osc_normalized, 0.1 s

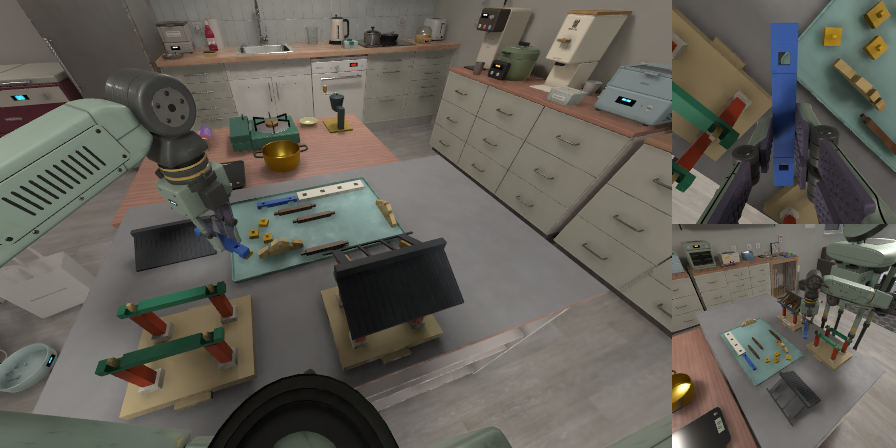R 597 90 991, 0 -2 -100, 69 -72 1, 17. Base. Camera 234 -24 1335, 68 -21 -70, -30 -95 0

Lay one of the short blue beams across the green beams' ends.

[-0.052, 0.073, 0.014, -0.002, 0.002, -0.111, 0.85, 0.000, 0.000, 0.000]
